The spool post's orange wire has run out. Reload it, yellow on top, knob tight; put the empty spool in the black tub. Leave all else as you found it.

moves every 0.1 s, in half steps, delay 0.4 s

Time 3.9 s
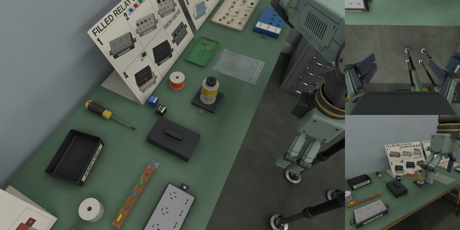C558 R564614304500600500547500588120e576586387

hold
B501502500
B505507500
B509513500
B514520500
B518525500
B521530500
B524534500
B527538500
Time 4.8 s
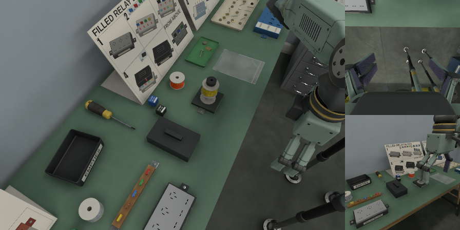C558 R560614302500600500547500588120e573586386

B528540500
B528540499
B528539499
B527538500
B525536500
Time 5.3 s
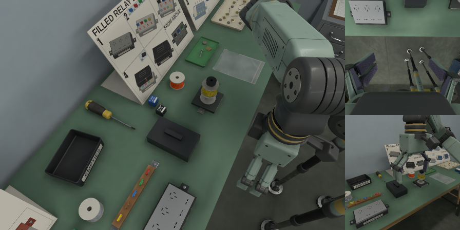C558 R540614292500600500547500588120e554586376

B523532500
B520528500
B516523500
B512518500
B508511500
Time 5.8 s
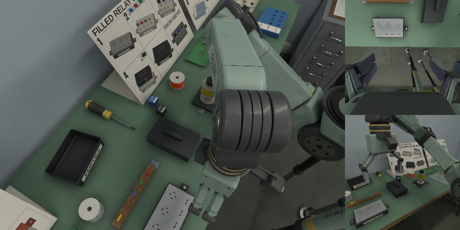C558 R517614280500600500547500588120e531586365

B504505500
hold
hold
hold
hold
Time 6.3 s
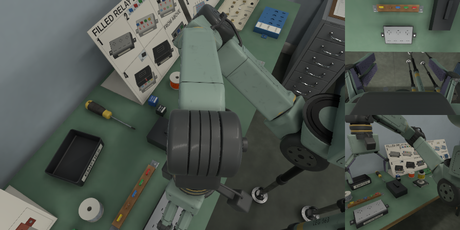C558 R506614275500600500547500588120e518586358

R504500516500522500500
R509500536500548500493
R512500555500570500500
R516500565500584500489
R516500569500592500500
R516500569500594500495e572498554
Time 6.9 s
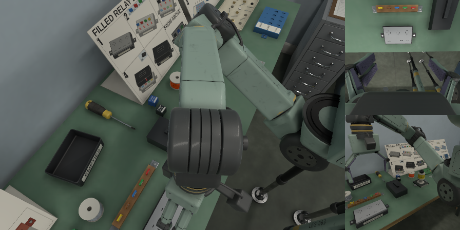C558 R506614276500600500553500585120e519585360

R517500571499596498500e573500548
R516500574499596498493e591490543
R517498571502594499500e579500538
R517500571502594499493e578504532
R517502571502594499500e594492525
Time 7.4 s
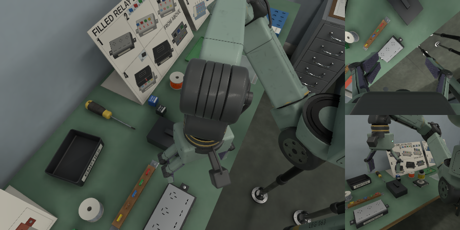C558 R511614294500600500598500522106e539581375

R517498571502594499494e593490519
R517498571500594500500e592494513
R517500571500594500494e577510514
R517500571502596499500e573508507
R515500572502596499493e580498499
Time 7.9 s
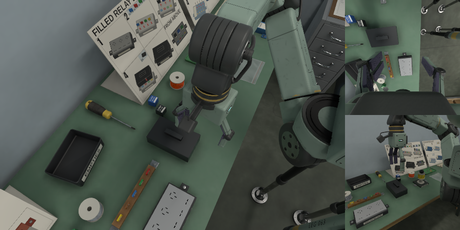C558 R515614314500600500576500435094e564580385

R517500571502596499500e571504499
R517500571500594500493e552522507
R516500574500596500500e548524508
R516500574502596499494e544522505
R517502571502594499500e541516500
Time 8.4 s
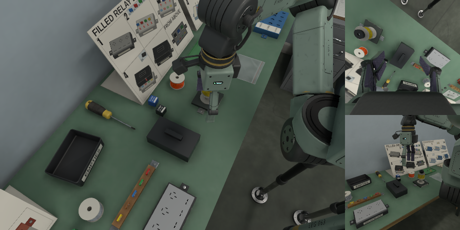C558 R520614333500600500496500400082e587580388

R516506569502594499494e543516499
R516512569502594499500e542516497
R515520567502594499494e543510492
R514532561502594499500e546504488
R512544550503594501494e541508491
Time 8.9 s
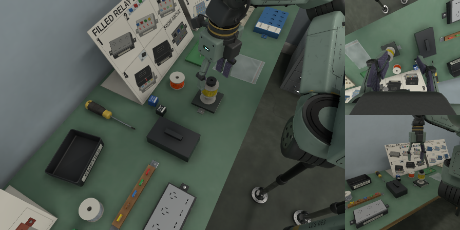C558 R525614353500600499418500443071e601586389

R509554536503590501500e535504489
R507558524500582500500e527506492
R504550511500562500500e519506494
R501534502500536500500
R500520500503518501500
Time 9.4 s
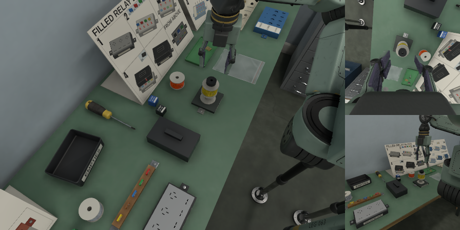C558 R529622370500600500404500529058e613589387

R500510500
R500504500500500500500
hold
hold
hold
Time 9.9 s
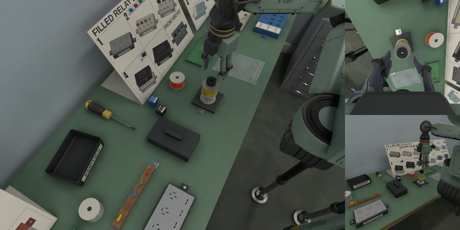C558 R530633374500600500430500572057e617590385

R499512498500510500494
R498524497500522500489
R499530498500528500500
R502532499500530500495e505512504
R502528499500524500500e502518508
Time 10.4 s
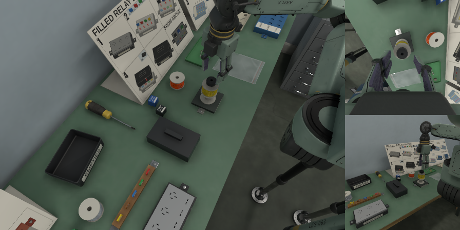C558 R530634373500600500431500572057e617590385

R500520500500512500500
R500510500500506500500
hold
hold
R500500500500500500478
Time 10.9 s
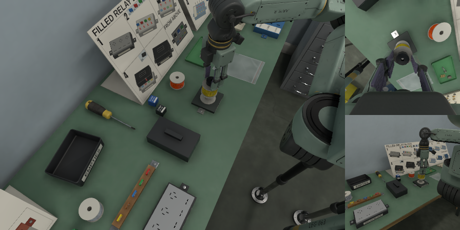C558 R530642373501600500450500586044e618591385

hold
hold
hold
hold
hold
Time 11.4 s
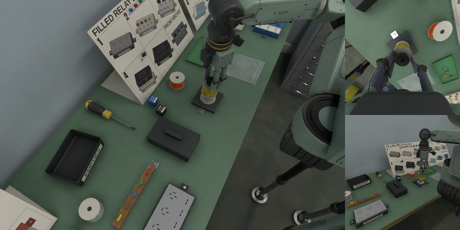C558 R530643373501600500451500587041e618591385

hold
hold
R500500500500480500500
R500500500500456500500
R500498500500430500500
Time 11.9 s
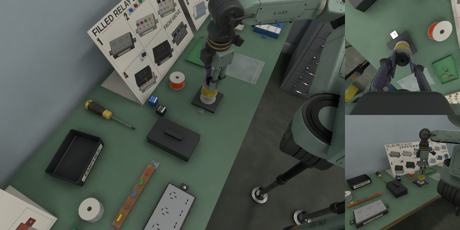C558 R530643373500600500451500587032e618591385

R499498498500408500500
R499498498498398501500e491532517
R500498500498398501500e497516506
R500498500500396500500e499506503
R500498500500396500500e502498499
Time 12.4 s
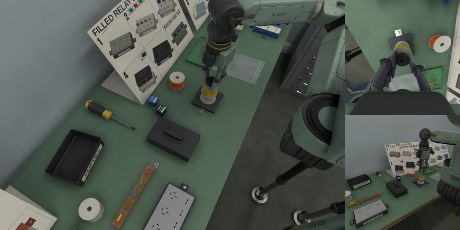C558 R529643373500600500420500560032e617596388

R500498500500396500500e497504502
R500498500500396500500e500500500
R500498500500396500500e500500500
R500498500500398500500e500500500
R500498500500396500500e503490496
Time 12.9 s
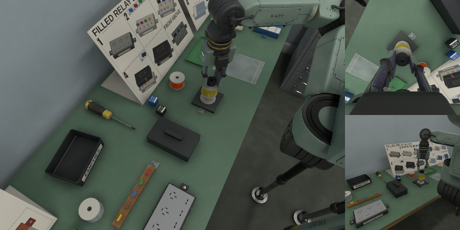C558 R529643373500600500405500468032e616600390

R500498500500398500500e502496499
R500498500500396500500e500500500
R500498500500396500500e502498499
R500498500500396500500e498502501
R501498502500396500500e500500500
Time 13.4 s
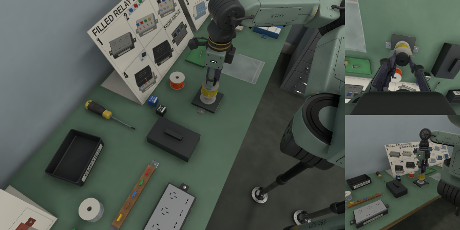C558 R529643373500600500475500403032e616600390

R501498502500394500500e498504501
R501498502500396500500e498502501
R500498500500396500500e502498499
R500498500500396500500e499496498
R500498500500398500500e501494497
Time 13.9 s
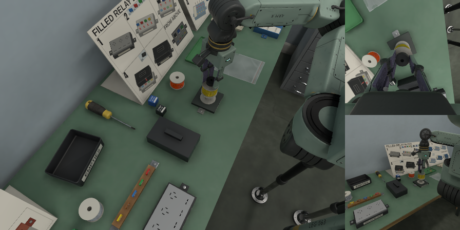C558 R530643373500600500567500426032e616601390

R500498500500396500500e501494497
R498498501500396500500e497502502
R498498501500396500500e498498501
R498498501500394500500e497502502
R498498501500396500500e498502501
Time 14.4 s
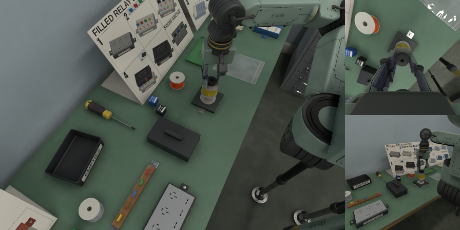C558 R530643373500600500599500515032e616601390

R498498501500396500500
R498498501500404500500e485536518
R500498500500440500500
R500498500500480500500
hold
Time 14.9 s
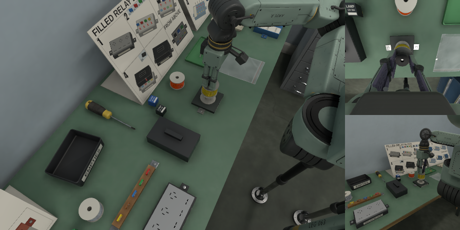C558 R530643373500600500542500591032e616601390

hold
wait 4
R500498500500520500510
R500498500500542500509
R500498500500570500500
R500500500500590500500e517450477
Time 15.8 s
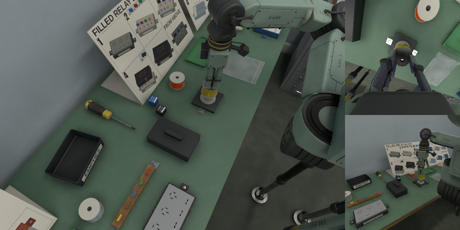C558 R530643373500600500507500600032e614606393

R500502500500598500500
R502502499500600500500
R502500499500600500500e509472483
R500498500500602500500e504484491
R498500501500602500500e503496498
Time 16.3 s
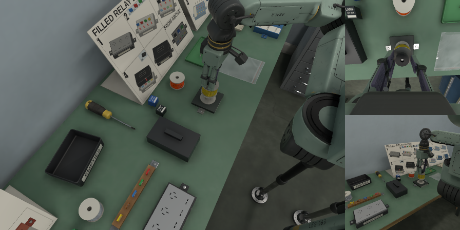C558 R530642373500600500562500579041e616599389

R500500500500602500500e500510504
R500500500500602500500e501504502
R500500500500602500500e502498499
R500500500500600500500e502498499
R500500500500600500500e502500499
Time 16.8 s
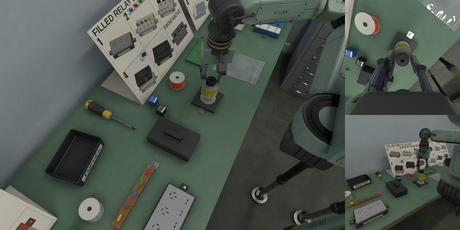C558 R530643373501600500600499494041e618591385

R500500500500600500500e500502500
R500500500500604500500e499504503
R500500500500602500500e501494497
R500500500502600499500e499496498
R500500500502600499500e497508504
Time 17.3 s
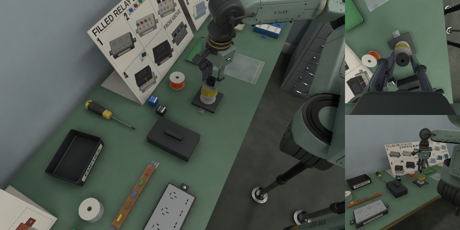C558 R530643373500600499552499415041e618592385

R500500500500604500500e500502500
R500500500500604500500e503500501
R500500500500602500500e500508504
R499500498500600500500e500500500
R500500500500602500500e500500500
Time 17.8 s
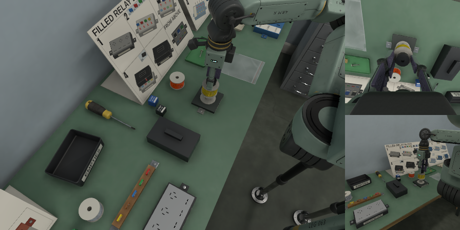C558 R530643373500600500459500409041e618592386

R500500500502602499500e501494497
R500500500500600500500e501496497
R500500500500600500500e500508504
R500500500500602500500e501502502
R500500500500602500500e499496498
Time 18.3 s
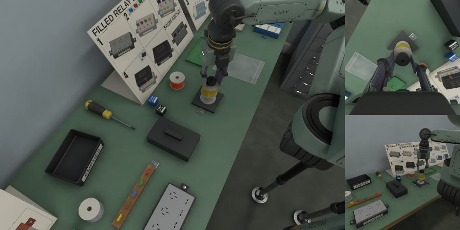C558 R530643373500600499401500483041e618592386

R500500500500594500500e501496497
R500500500500560500500e499498498
hold
hold
hold
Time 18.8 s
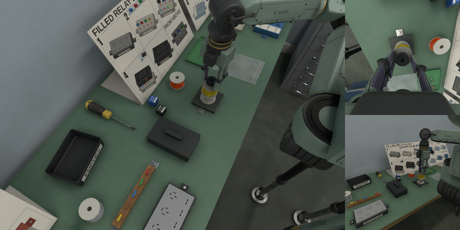C558 R530643373500600500429500571041e618592386

hold
hold
R500502500
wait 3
R500500500500482500481
R500500500500458500500
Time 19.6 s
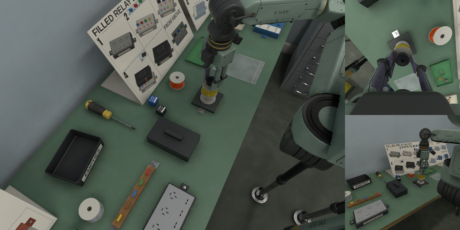C558 R530643373500600500442500582041e618591385

R500500500500428500500
R500500500500404500500
R500500500500392500500e489534518
R500500500500390500500e497508504
R500500500500392500500e498502501
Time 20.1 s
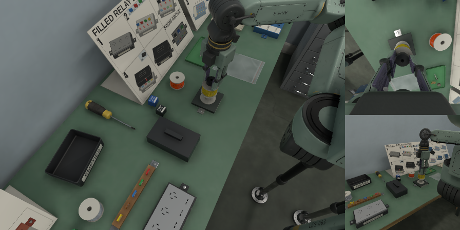C558 R530643373500600500426500567033e618594387

R500500500500390500500e500500500
R500500500500388500500e499506503
R500500500500392500500e499504503
R500500500500390500500e503492496
R502500499500392500500e502500499
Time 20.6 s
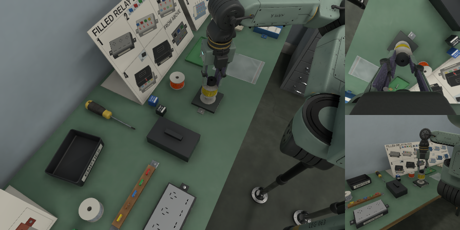C558 R529643373500600500404500471032e616600390

R500500500500390500500e501506502
R500500500500388500500e503494498
R501500502500390500500e502500499
R501500502500390500500e501506502
R501500502500390500500e500502500
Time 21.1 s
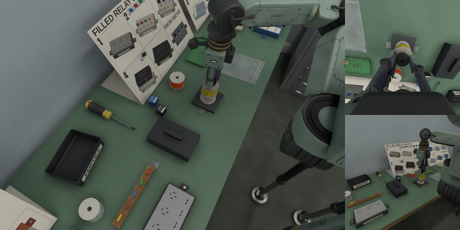C558 R529643373500600500475500403032e616601390

R501500502500392500500e500500500
R501500502500390500500e500500500
R501500502500388500500e500500500
R501500502500392500500e500502500
R501500502500390500500e499498498
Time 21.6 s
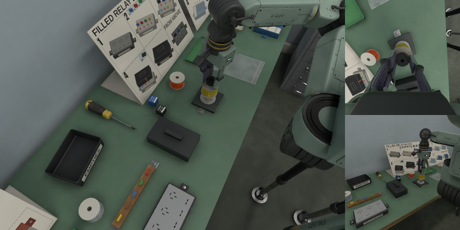C558 R530643373500600500571500430032e616601390

R501500502500392500500e499498498
R500500500500392500500e497498499
R500500500500390500500e497498499
R500500500500390500500e497498499
R500500500500390500500e497508504
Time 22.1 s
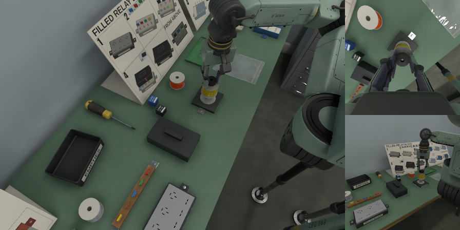C558 R530643373500600500596500526032e616601390

R500500500500400500500
R500500500500436500500
hold
hold
hold
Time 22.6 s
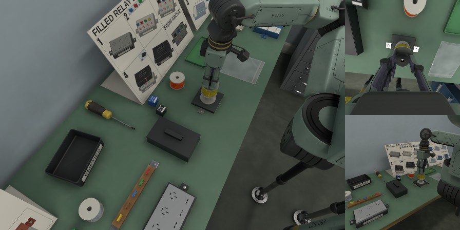C558 R530643373500600500527501596032e616601390

R500500500502520499510
R500500500500542500509e509472488
R500500500500572500500
R500500500500598500500
R500500500500608500500e515442469
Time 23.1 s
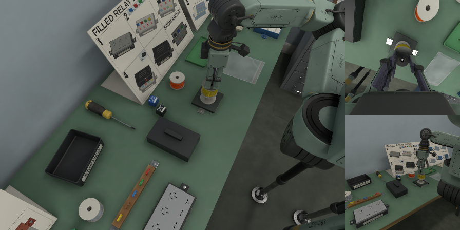C558 R530643373500600499510501600032e615605392

R500500500500608500500e510466481
R500498500500608500500e504484491
R500500500500608500500e503494496
R500500500500612500500e501504502
R500500500501610502500e500510504
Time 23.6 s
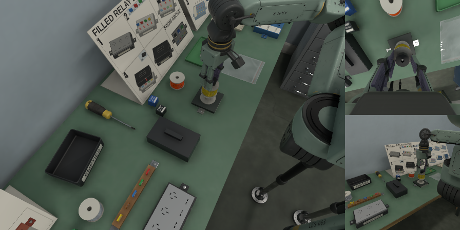C558 R530643373501600500579500561041e618593387

R500500500501608502500e503498498
R500500500500608500500e502496499
R500500500500608500500e499504503
R500500500500608500500e501504502
R500500500500612500500e500500500
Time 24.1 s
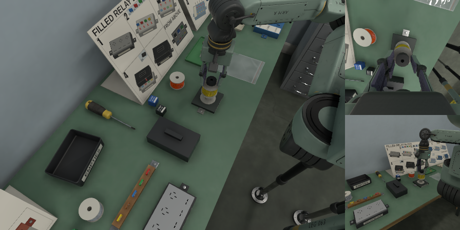C558 R530643373500600500593500462041e618592386

R500500500500610500500e502498499
R500500500500608500500e502498499
R500500500500610500500e500500500
R500500500500612500500e499506503
R500500500500610500500e501496497
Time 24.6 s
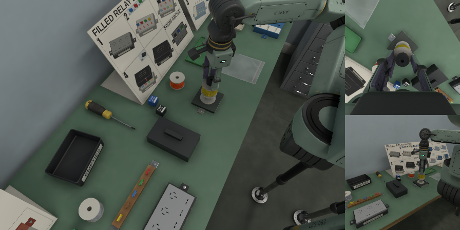C558 R530643373500600500514500401041e618592386

R500500500500608500500e501494497
R500500500500610500500e499504503
R500500500500612500500e498510505
R500500500500610500500e500494496
R500500500500610500500e501496497
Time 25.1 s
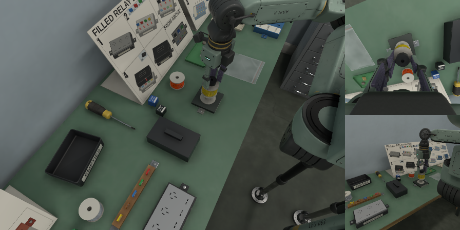C558 R530643373500600500422500437041e618592385

R500500500500610500500e498502501
R500500500500612500500e498494497
R500500500500600500500e498502501
R500500500500564500500e498508505
hold
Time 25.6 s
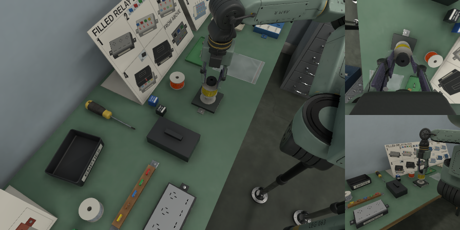C558 R530643373500600499407500536041e619591385

hold
hold
R500500500500480500481
R500500500500458500500
R500500500500432500500
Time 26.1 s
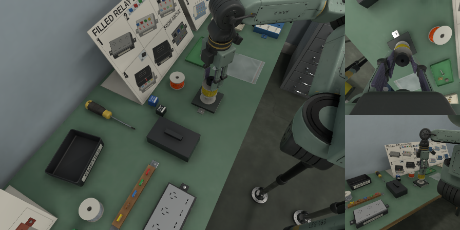C558 R530643373500600500443500582041e618592386

R500500500500408500500
R500500500500400500500e490530515
R500500500500396500500e495516507
R500500500500400500500e497504502
R500500500500398500500e499496498
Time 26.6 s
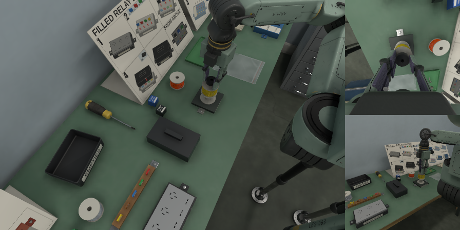C558 R530643373500600500416500554032e617596388

R502500499500398500500e498502501
R502500499500398500500e499498498
R502500499500396500500e506490494
R502500499500400500500e502500499
R500500500500396500500e502498499
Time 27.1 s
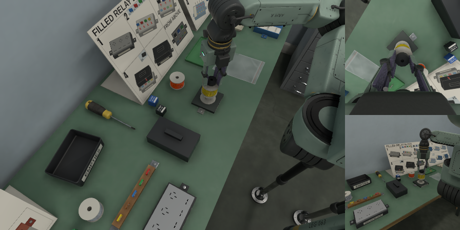C558 R529643373500600500408500461032e616601390

R501500502500398500500e498502501
R501500502500400500500e501502502
R501500502500398500500e502498499
R501500502500398500500e498504501
R501500502500396500500e502500499
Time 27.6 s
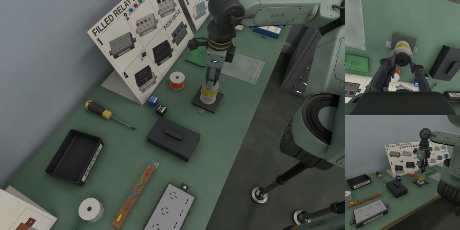C558 R529642373500600500480500402032e616600390

R501500502500398500500e498502501
R501500502500400500500e498502501
R501500502500398500500e502498499
R501500502500398500500e498504501
R501500502500398500500e500502500
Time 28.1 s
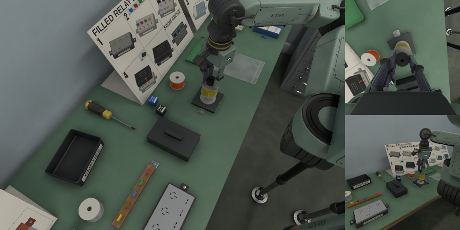C558 R530642373500600500570500428032e616600390

R501500502500398500500e498502501
R500500500500398500500e498500501
R500500500500400500500e499496498
R500500500500400500500e501496497
R500500500500396500500e501496497
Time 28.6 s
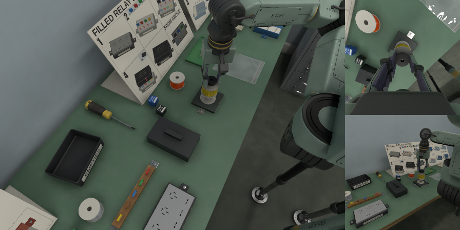C558 R530642373500600500598500518032e616601390

R500500500500398500500e495516507
R500500500500406500500
R500500500500440500500
hold
hold
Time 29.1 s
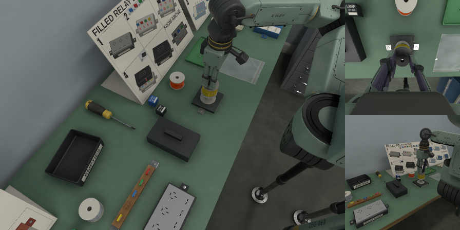C558 R530642373500600500542500591032e616600390

hold
R500500500500518500510
R500500500500542500509
R500500500500572500500e514456481
R500500500500598500500
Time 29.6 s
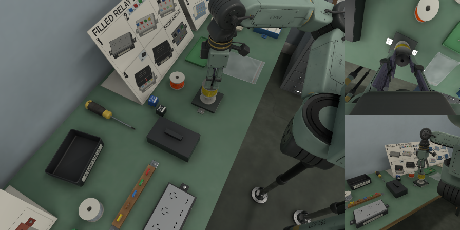C558 R530642373500600500507500600032e614606392

R500500500500608500500
R500500500500610500500e511460478
R500498500500610500500e507472484
R500498500498610501500e503492494
R500500500500610500500e501504502
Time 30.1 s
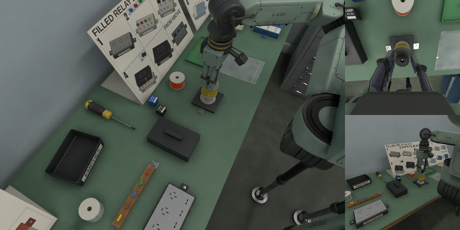C558 R530642373500600500564500577042e617598389

R500502500500610500500e501504502
R500500500500610500500e503500501
R500500500500612500500e502498499
R500500500500610500500e502498499
R500500500500610500500e502500499
